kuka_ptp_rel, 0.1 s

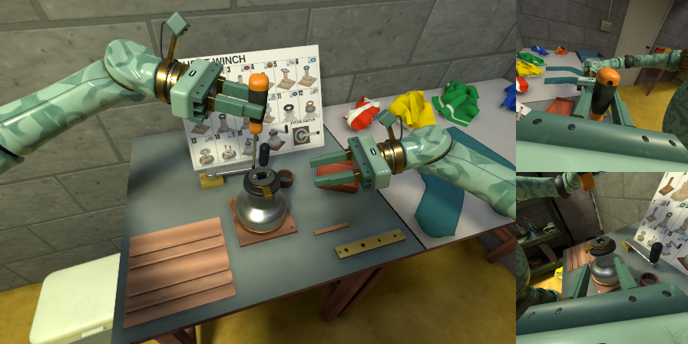R joints 72 41 -70 81 -57 71 -104, 541 -79 939, -11 96 -27, 99 11 0, 44. L joints 84 43 -67 93 -52 61 -85, 530 44 1091, -7 -98 -17, -100 8 -2, 32. Torso joints 260. Base. Head 6 46. Camera 180 8 1296, 69 7 -72, 10 -100 0

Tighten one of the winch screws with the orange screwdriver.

R: PTP_REL {A1 0.01, A2 -0.05, A3 -0.01, A4 -0.12, A5 0.00, A6 0.08, A7 -0.07}
L: PTP_REL {A1 -0.20, A2 1.78, A3 -0.70, A4 3.65, A5 -0.38, A6 -6.95, A7 5.45}
L: GRIP(22.6)
